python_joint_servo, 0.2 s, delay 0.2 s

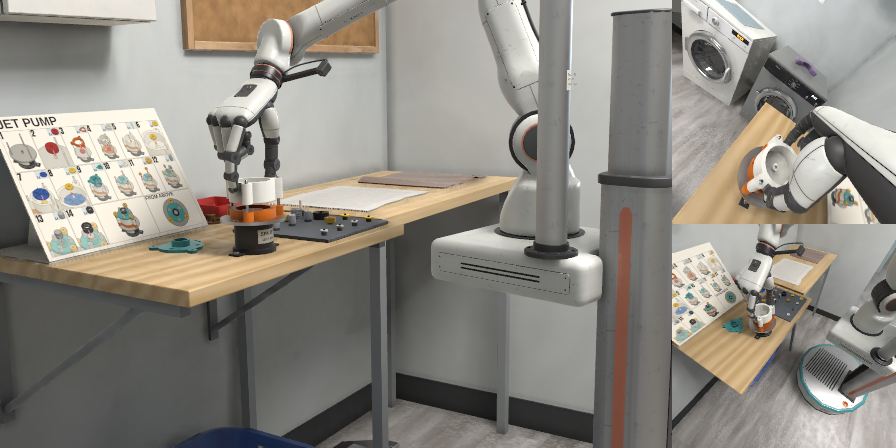R joints -34 13 103 24 67 -107, 432 408 989, -1 0 -100, -19 98 1, 55, tips 22 14 177, 21 117 178, 9 64 89, -14 61 80, -31 59 72. Torso joints 462. Base. Camera -777 1357 1174, 71 -68 -18, -70 -72 -2
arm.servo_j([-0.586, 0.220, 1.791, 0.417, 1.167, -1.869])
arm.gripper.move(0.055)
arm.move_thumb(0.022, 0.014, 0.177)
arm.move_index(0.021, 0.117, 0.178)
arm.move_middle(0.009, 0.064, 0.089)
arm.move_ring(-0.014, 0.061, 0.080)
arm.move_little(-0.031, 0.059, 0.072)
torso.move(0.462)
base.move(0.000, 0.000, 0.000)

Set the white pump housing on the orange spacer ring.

arm.servo_j([-0.585, 0.232, 1.816, 0.446, 1.132, -1.890])
arm.gripper.move(0.040)
arm.move_thumb(0.022, 0.030, 0.176)
arm.move_index(0.022, 0.102, 0.177)
arm.move_ring(-0.015, 0.061, 0.080)
arm.move_little(-0.030, 0.059, 0.072)
